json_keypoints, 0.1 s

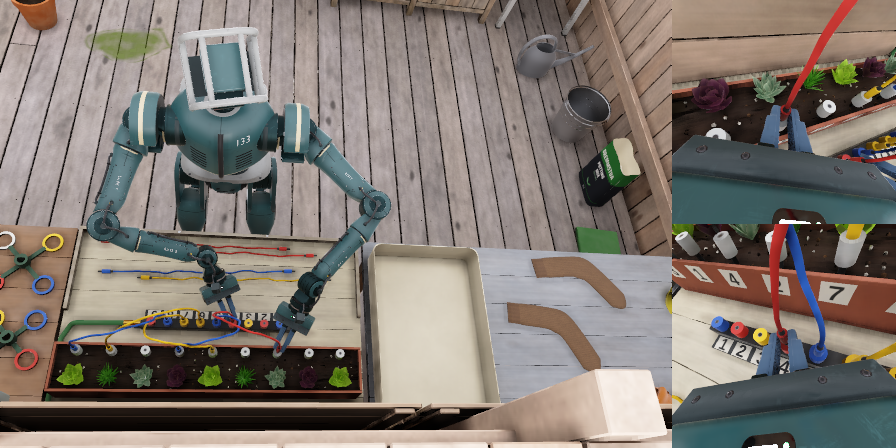R 509 45 86, 69 38 -62, 48 -88 0, 12. L 623 195 171, 70 -37 -61, -47 -88 0, 12. Base. Camera 1037 92 1775, -45 15 -88, 3 99 16
{"right": {"points": [426.1, -0.6, 160.1, 501.1, 58.9, 85.9, 516.4, 30.7, 85.8]}, "left": {"points": [539.2, 239.7, 243.8, 615.8, 181.0, 170.6, 630.8, 209.4, 170.6]}, "base": [0.0, 0.0, 0.000]}

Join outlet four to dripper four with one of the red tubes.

{"right": {"points": [426.3, -0.5, 154.4, 504.2, 53.7, 80.2, 513.8, 36.0, 80.2]}, "left": {"points": [539.1, 239.5, 237.5, 618.4, 186.1, 164.3, 627.8, 204.0, 164.3]}}
